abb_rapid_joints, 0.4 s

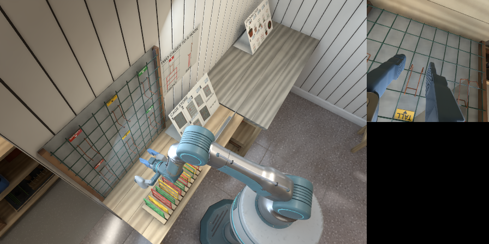R joints -15 62 111 16 -48 -2, 685 120 250, 82 0 -57, 0 100 0, 50. Torso joints 419. Base. Camera 263 392 1467, 27 -42 -87, -82 -57 2
MoveAbsJ [-14.9,62.0,110.6,16.3,-48.1,-2.4], vmax, fine, tool0;
g_MoveTo 49.8;
Set_torso [419.2];
Set_base [0.0,0.0,0.0];

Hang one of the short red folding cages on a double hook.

MoveAbsJ [-15.8,61.1,115.0,16.6,-51.4,-1.3], vmax, fine, tool0;
Set_base [0.0,0.1,0.0];
